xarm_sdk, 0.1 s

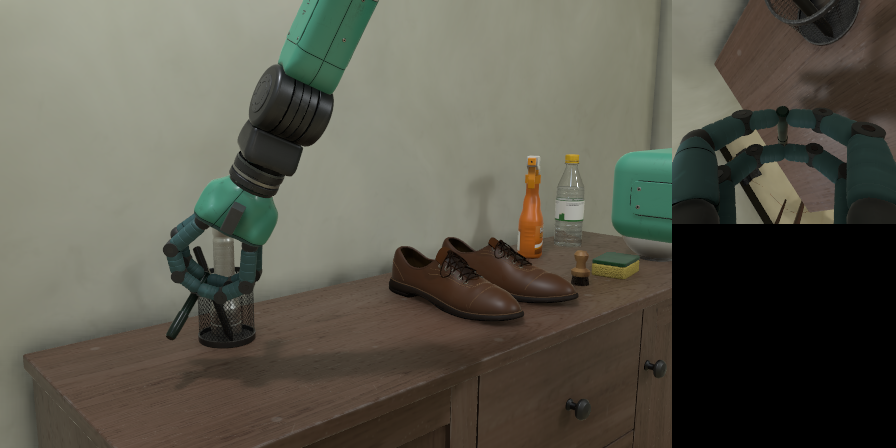R 556 398 113, 42 27 -87, -54 -70 -47, 6, tips 19 -11 131, 18 10 131, -18 6 130, -18 -6 130. Camera -152 763 329, 76 -62 -17, -64 -77 -1
arm.set_servo_cartesian([556.4, 398.3, 112.8, -151.4, -8.4, -42.3])
arm.set_gripper_position(37)
arm.move_thumb(18.7, -11.5, 130.6)
arm.move_index(18.4, 10.1, 130.7)
arm.move_middle(-18.4, 6.0, 129.6)
arm.move_ring(-18.4, -6.0, 129.6)

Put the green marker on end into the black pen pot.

arm.set_servo_cartesian([566.5, 383.8, 129.2, -151.4, -17.4, -36.3])
arm.set_gripper_position(0)
arm.move_thumb(18.6, -8.3, 129.1)
arm.move_index(18.4, 4.0, 127.5)
arm.move_middle(-18.4, 1.9, 127.2)
arm.move_ring(-18.4, -2.0, 128.0)
